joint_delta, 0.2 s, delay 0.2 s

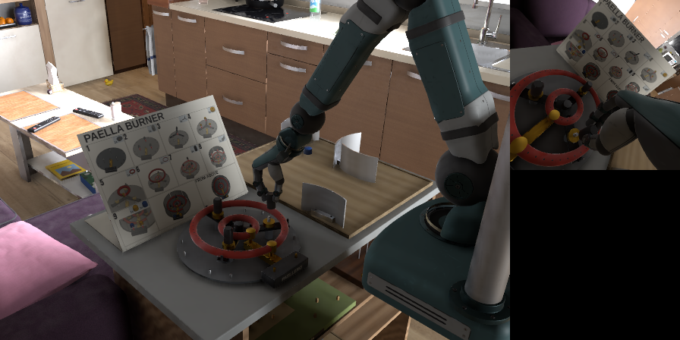R joints -5 19 132 0 0, 490 55 132, -14 -1 -99, 99 9 -14, 13, tips 15 32 124, 24 59 126, 6 61 125. Torso joints 653. Base. Camera -238 819 751, 63 -62 -46, -70 -72 1

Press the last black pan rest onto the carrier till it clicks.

R498521500479504487t503519494i498490496m500491496 B500500500
